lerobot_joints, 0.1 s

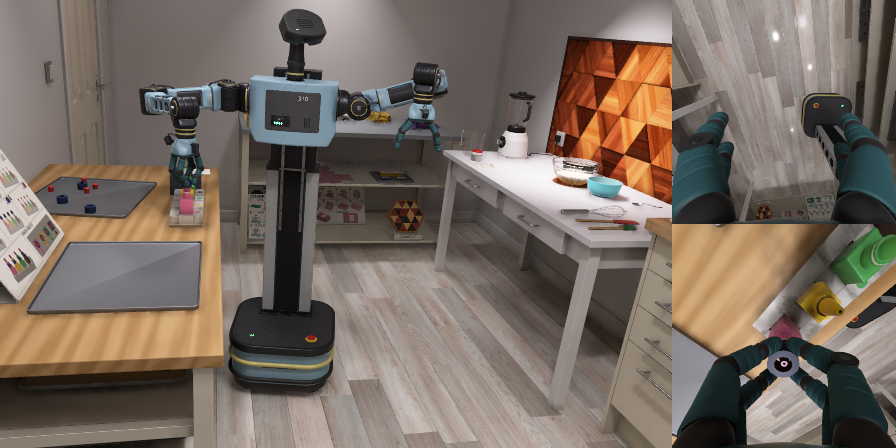R joints 85 60 -81 99 88 -94 -106, 491 -289 983, 1 1 -100, -82 57 -1, 3, tips 19 -9 129, 19 11 130, -19 13 130, -19 -14 130. L joints 1 108 15 105 112 -100 110, 389 420 1123, 0 0 -100, 0 -100 0, 112, tips 19 66 131, 19 -66 131, -19 -66 131, -19 66 131. Torso joints 701. Base. Camera 2204 143 1482, -94 2 -33, 0 100 7
{"right_j1.pos": 84.5, "right_j2.pos": 60.0, "right_j3.pos": -80.6, "right_j4.pos": 99.1, "right_j5.pos": 87.7, "right_j6.pos": -94.0, "right_j7.pos": -106.4, "right_grip.pos": 3, "right_thumb_x.pos": 19.3, "right_thumb_y.pos": -9.1, "right_thumb_z.pos": 129.2, "right_index_x.pos": 18.6, "right_index_y.pos": 10.6, "right_index_z.pos": 129.5, "right_middle_x.pos": -18.6, "right_middle_y.pos": 13.1, "right_middle_z.pos": 130.1, "right_ring_x.pos": -18.6, "right_ring_y.pos": -13.7, "right_ring_z.pos": 130.4, "left_j1.pos": 0.5, "left_j2.pos": 108.4, "left_j3.pos": 15.3, "left_j4.pos": 105.2, "left_j5.pos": 112.2, "left_j6.pos": -99.6, "left_j7.pos": 109.5, "left_grip.pos": 100, "left_thumb_x.pos": 18.6, "left_thumb_y.pos": 66.1, "left_thumb_z.pos": 131.1, "left_index_x.pos": 18.6, "left_index_y.pos": -66.1, "left_index_z.pos": 131.0, "left_middle_x.pos": -18.6, "left_middle_y.pos": -66.1, "left_middle_z.pos": 131.0, "left_ring_x.pos": -18.6, "left_ring_y.pos": 66.1, "left_ring_z.pos": 131.0, "t1.pos": 701.3, "forward.pos": 0.0, "left.pos": 0.0, "turn_left.pos": 0.0}

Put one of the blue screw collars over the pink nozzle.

{"right_j1.pos": 82.8, "right_j2.pos": 60.3, "right_j3.pos": -81.2, "right_j4.pos": 99.5, "right_j5.pos": 86.5, "right_j6.pos": -92.0, "right_j7.pos": -106.3, "right_grip.pos": 0, "right_thumb_x.pos": 18.3, "right_thumb_y.pos": -4.0, "right_thumb_z.pos": 127.0, "right_index_x.pos": 18.6, "right_index_y.pos": -0.6, "right_index_z.pos": 124.6, "right_middle_x.pos": -18.6, "right_middle_y.pos": 0.9, "right_middle_z.pos": 125.3, "right_ring_x.pos": -18.6, "right_ring_y.pos": -0.8, "right_ring_z.pos": 125.3, "left_j1.pos": 0.7, "left_j2.pos": 108.3, "left_j3.pos": 15.2, "left_j4.pos": 105.2, "left_j5.pos": 112.2, "left_j6.pos": -99.7, "left_j7.pos": 109.6, "left_grip.pos": 100, "left_thumb_x.pos": 18.6, "left_thumb_y.pos": 66.1, "left_thumb_z.pos": 131.1, "left_index_x.pos": 18.6, "left_index_y.pos": -66.1, "left_index_z.pos": 131.0, "left_middle_x.pos": -18.6, "left_middle_y.pos": -66.1, "left_middle_z.pos": 131.0, "left_ring_x.pos": -18.6, "left_ring_y.pos": 66.1, "left_ring_z.pos": 131.0, "t1.pos": 701.3, "forward.pos": -0.1, "left.pos": -0.1, "turn_left.pos": 0.0}
